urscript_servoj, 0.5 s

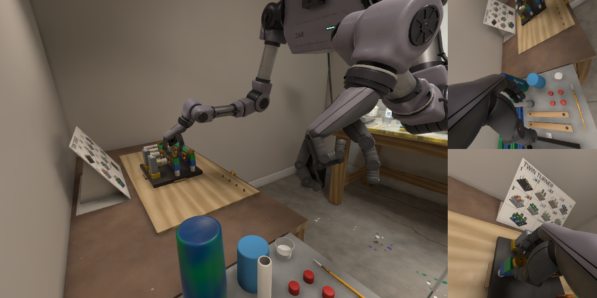R joints 1 13 90 -5 -58 32, 484 -399 142, 0 1 -100, 90 -45 -1, 21, tips 15 29 124, 22 66 125, 5 64 125, -12 43 56, -28 40 51. L joints 9 20 119 31 -103 -49, 450 343 298, 4 38 -93, -52 80 30, 65, tips 15 -7 125, 24 -86 125, 5 -87 125, -11 -40 66, -27 -37 60. Torso joints 796. Base. Camera 772 510 466, -49 -81 -32, -84 53 -5
servoj([0.0149, 0.2283, 1.5704, -0.0839, -1.0182, 0.5505]) # right
rq_move(199) # right
set_thumb([0.015, 0.029, 0.124]) # right
set_index([0.022, 0.066, 0.125]) # right
set_middle([0.005, 0.064, 0.125]) # right
set_ring([-0.012, 0.043, 0.056]) # right
set_little([-0.028, 0.040, 0.051]) # right
servoj([0.1494, 0.3524, 2.0712, 0.5402, -1.7949, -0.8580]) # left
rq_move(83) # left
set_thumb([0.015, -0.007, 0.125]) # left
set_index([0.024, -0.086, 0.125]) # left
set_middle([0.005, -0.087, 0.125]) # left
set_ring([-0.011, -0.040, 0.066]) # left
set_little([-0.027, -0.037, 0.060]) # left
set_torso([0.796])
set_base([0.000, 0.000, 0.0000])

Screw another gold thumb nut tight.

servoj([0.2640, 0.0464, 1.2258, -0.6079, -1.4748, 1.5773]) # right
rq_move(239) # right
set_thumb([0.018, 0.043, 0.120]) # right
set_index([0.021, 0.055, 0.122]) # right
set_middle([0.005, 0.057, 0.123]) # right
set_little([-0.027, 0.040, 0.051]) # right
set_thumb([0.015, -0.007, 0.124]) # left
set_index([0.024, -0.086, 0.126]) # left
set_middle([0.005, -0.088, 0.125]) # left
set_ring([-0.011, -0.040, 0.065]) # left
